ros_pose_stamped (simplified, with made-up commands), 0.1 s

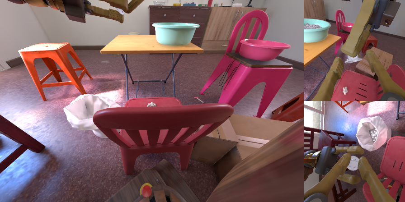R 506 -218 691, 52 51 -68, -44 -53 -73, 17. L 505 -200 672, -27 -94 -21, -91 18 39, 52. Camera 150 -50 663, 61 -46 -65, -59 -81 1
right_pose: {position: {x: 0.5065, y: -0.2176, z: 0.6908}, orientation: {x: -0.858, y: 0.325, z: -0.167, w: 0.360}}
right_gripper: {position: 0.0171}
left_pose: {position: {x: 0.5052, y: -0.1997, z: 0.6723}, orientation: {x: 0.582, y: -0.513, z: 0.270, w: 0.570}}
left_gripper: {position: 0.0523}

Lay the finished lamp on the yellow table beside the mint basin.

right_pose: {position: {x: 0.5063, y: -0.2178, z: 0.6905}, orientation: {x: -0.858, y: 0.325, z: -0.166, w: 0.360}}
right_gripper: {position: 0.0000}
left_pose: {position: {x: 0.5088, y: -0.1877, z: 0.6752}, orientation: {x: 0.582, y: -0.513, z: 0.270, w: 0.570}}
